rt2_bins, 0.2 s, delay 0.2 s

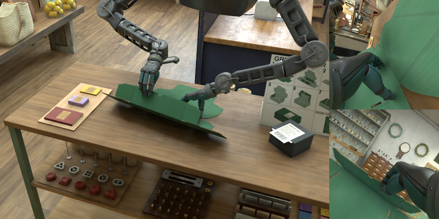R 462 -49 1000, 57 18 -81, 78 19 59, 0, tips 15 41 124, 21 54 126, 4 53 125, -12 50 120. L 345 75 857, 54 -4 -84, 3 100 -3, 85, tips 15 3 124, 21 -97 124, 4 -96 125, -12 -96 122. Base. Camera 1488 664 1776, -70 -43 -57, -53 85 1

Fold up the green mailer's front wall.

0 131 128 127 128 130 128 255 128 128 128 128 128 128 128 128 128 128 128 128 128 128 128 128 128 128 70 127 127 128 128 128 128 128 128 128 128 128 128 128 128 128
